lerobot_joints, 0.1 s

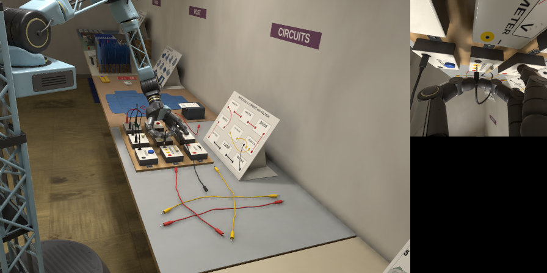R joints -20 68 -21 108 -38 40 64, 555 -177 94, -28 -72 -64, 94 -35 -2, 3, tips 0 -19 159, 30 92 177, 0 8 162, -30 92 177. Torso joints 708. Base. Camera -431 -1201 712, 72 58 -39, 65 -75 8
{"j1.pos": -20.3, "j2.pos": 67.9, "j3.pos": -21.1, "j4.pos": 107.6, "j5.pos": -38.0, "j6.pos": 39.9, "j7.pos": 64.1, "grip.pos": 2, "thumb_x.pos": 0.0, "thumb_y.pos": -18.6, "thumb_z.pos": 158.8, "index_x.pos": 30.3, "index_y.pos": 91.7, "index_z.pos": 177.5, "middle_x.pos": 0.0, "middle_y.pos": 8.0, "middle_z.pos": 161.8, "ring_x.pos": -30.3, "ring_y.pos": 91.9, "ring_z.pos": 177.4, "t1.pos": 707.6, "forward.pos": 0.0, "left.pos": 0.0, "turn_left.pos": 0.0}

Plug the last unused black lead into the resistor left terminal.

{"j1.pos": -20.4, "j2.pos": 68.1, "j3.pos": -21.2, "j4.pos": 107.5, "j5.pos": -38.0, "j6.pos": 40.0, "j7.pos": 64.2, "grip.pos": 0, "thumb_x.pos": 0.0, "thumb_y.pos": -9.6, "thumb_z.pos": 152.9, "index_x.pos": 30.3, "index_y.pos": 92.7, "index_z.pos": 176.7, "middle_x.pos": 0.0, "middle_y.pos": -6.0, "middle_z.pos": 152.8, "ring_x.pos": -30.3, "ring_y.pos": 92.9, "ring_z.pos": 176.7, "t1.pos": 707.5, "forward.pos": 0.1, "left.pos": 0.0, "turn_left.pos": 0.0}
